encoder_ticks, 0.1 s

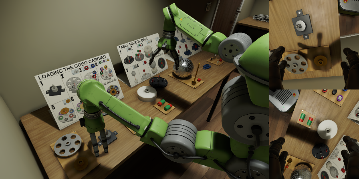R joints -26 65 33 12 126 141 102, 633 78 268, 0 2 -100, 65 76 1, 126, tips 18 -74 147, 18 74 147, -18 74 147, -18 -74 147. L joints 47 -18 90 42 129 138 90, 387 515 128, 9 6 -99, -99 -14 -10, 126, tips 18 74 147, 18 -74 147, -18 -74 147, -18 74 147. Torso joints 730. Base. Camera -61 517 699, 74 -29 -61, -35 -94 2
1751,2783,2422,2189,3485,3653,3210,126,18,-74,147,18,74,147,-18,74,147,-18,-74,147,2582,1839,3077,2522,3521,3613,3069,126,18,74,147,18,-74,147,-18,-74,147,-18,74,147,730,0,0,2048

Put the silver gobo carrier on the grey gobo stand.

1751,2782,2423,2189,3485,3653,3210,126,18,-74,147,18,74,147,-18,74,147,-18,-74,147,2578,1813,3089,2534,3557,3561,2902,126,18,74,147,18,-74,147,-18,-74,147,-18,74,147,730,0,0,2048
